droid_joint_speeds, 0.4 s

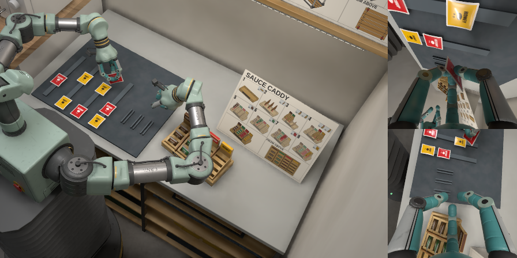R joints 79 48 -72 97 -98 88 -145, 519 -156 201, 1 58 -81, 96 -22 -15, 21, tips 0 -18 147, 17 10 147, -15 9 146. L joints 86 32 -93 78 -90 86 56, 545 101 124, -16 -46 -87, 72 55 -43, 0, tips 0 11 145, 5 -3 143, -5 -3 143. Torso joints 344. Base. Camera -289 -754 1575, 48 26 -84, 58 -81 9

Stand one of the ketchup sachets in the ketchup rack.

[-0.10, -0.08, 0.13, -0.03, 0.09, -0.02, 0.04, 0.85, 0.000, 0.000, 0.000, 0.000, 0.000, 0.000, 0.000, 0.000, 0.000, -0.18, -0.30, 0.30, 0.02, 0.24, -0.14, -1.06, 0.91, 0.000, 0.000, 0.000, 0.000, 0.000, 0.000, 0.000, 0.000, 0.000, 0.000, 0.000, 0.000, 0.000]
